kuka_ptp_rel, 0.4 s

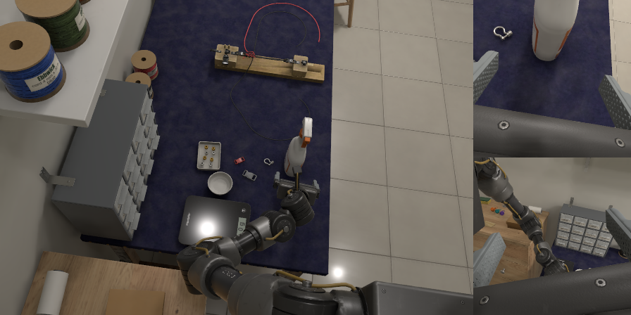R joints 59 33 -18 120 -63 34 -114, 414 -81 649, -23 97 -7, 91 24 34, 110. L joints 20 33 -59 101 12 -55 50, 556 203 120, 74 -7 -67, -9 -100 0, 110. Torso joints 892. Camera -13 397 1295, 47 0 -88, 13 -99 6

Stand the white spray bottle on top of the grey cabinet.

R: PTP_REL {A1 -0.01, A2 0.02, A3 -0.02, A4 -0.12, A5 -0.02, A6 0.07, A7 -0.11}
L: PTP_REL {A1 1.59, A2 -2.44, A3 0.71, A4 -5.51, A5 -0.28, A6 2.77, A7 0.13}
